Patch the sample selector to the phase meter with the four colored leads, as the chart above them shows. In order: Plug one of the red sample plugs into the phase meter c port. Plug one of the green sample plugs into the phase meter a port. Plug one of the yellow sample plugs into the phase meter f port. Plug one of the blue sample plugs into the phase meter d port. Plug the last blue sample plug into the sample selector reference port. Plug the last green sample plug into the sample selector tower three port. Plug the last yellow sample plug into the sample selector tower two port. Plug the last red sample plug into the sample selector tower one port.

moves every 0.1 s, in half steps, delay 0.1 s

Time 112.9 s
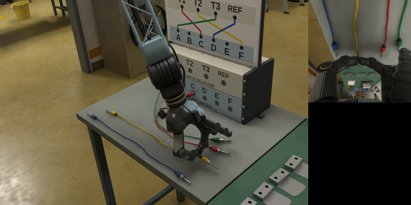C532 R515672452530594483564493576000t500487658i530614666m500506659r470614666e447504494

R519470548498450504500t500507496i500497502m500489494e473498548
R520480546498448502500t500508496i500495503m500488493r500499500
R519486548498448502500t500509495i500496503m500488492
R519492552498448502500i500496502m500487492r500499500
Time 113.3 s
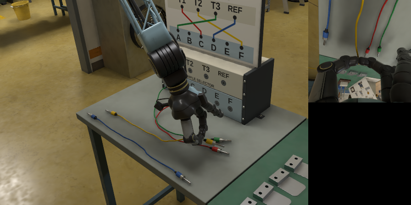C532 R519666463532595494531495595000t500487658i530608669m500505660r470611668e442505503

R521494550500448502500t500510494i500496502m500486491
R519500548500448502500i500498501m500485491r500503498
R519502548498448502500i500495502m500484490
R519506550498448502500t500511493i500494503r500503498
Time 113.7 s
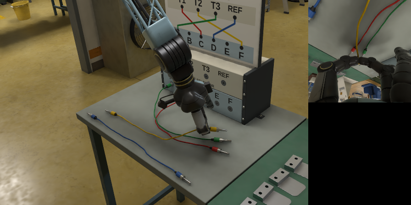C532 R523666474530595505492497600000t500487658i530605672m500506660r470606672e441508504

R521510550498448502500m500483489
R523514550498448500500i500494503
R523518550498450500500r500502499
R521522548498454500500
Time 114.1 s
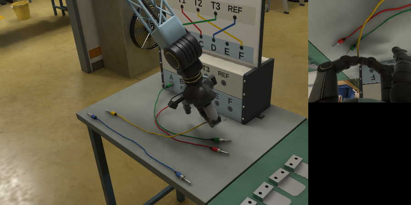C532 R528668485525596514454499589000t500487658i530598675m500505660r470606672e441515504

R524524544498460500500i500498501
R524526539498472500500
R523524530500486498500
R516516520502494498500
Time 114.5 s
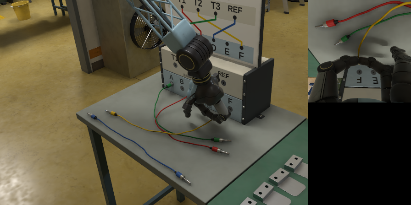C532 R533674494520596518433500574000t500487658i530595676m500505660r470608670e441524503

R507508509
hold
R500500502
hold
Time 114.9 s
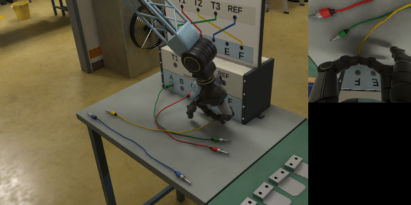C532 R535675496520596519432500573000t500487658i530595676m500505660r470608670e442526502

hold
hold
R492494501500492500500t500510493i500501499m500485490
R481488506500484500500t500503497i500511494m500495495r500506496
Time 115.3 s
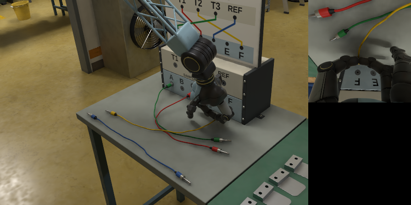C532 R535675496520596519431500573000t500487658i530595676m500505660r470608670e442525502

R467484511502476500500t500493500i500517491m500510499r500512491
R450484515502466500500t500488500i500523486m500517500r500510492
R432488520502458500500t500487501i500519487m500518501r500507494
R419490526502454502500t500492500i500514489m500511501r500507494
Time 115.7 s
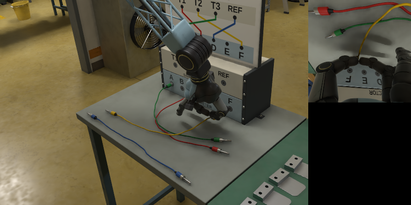C532 R526672499516596524417500556012t500480658i530614666m500516659r470618663e441518504

R409492527502452502500r500507494
R405492529502450502500
R403492529502450504500
R403494529502450504500
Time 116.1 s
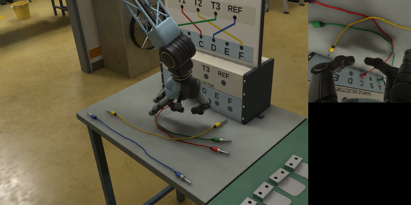C532 R506670505506596529403499523024t500475658i530624657m500523660r470624657e437510510

R403496531502450504500
R401498531502452504500
R398500532502452504500
R401500531500450504500
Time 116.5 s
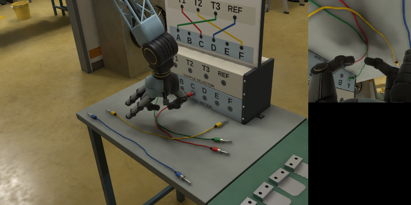C532 R484670512493595530401497486025t500475658i530624657m500523660r470625657e432505517

R403502531500450504500
R403506531499450506500
R403510529499450506500
R407514529500452504500
